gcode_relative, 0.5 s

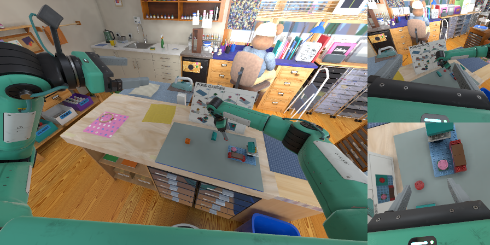R 656 -234 111, -14 -49 -86, -96 27 0, 79. L 484 170 552, 72 -65 -26, -69 -70 -17, 110. Base. Camera 138 5 696, 71 4 -70, 6 -100 0

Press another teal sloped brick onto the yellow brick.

T1 G91 G1 X38.2 Y59.2 Z-45.5 A0.1 B0.4 C-0.7 S79.4
T2 G91 G1 X0.2 Y1.1 Z-0.2
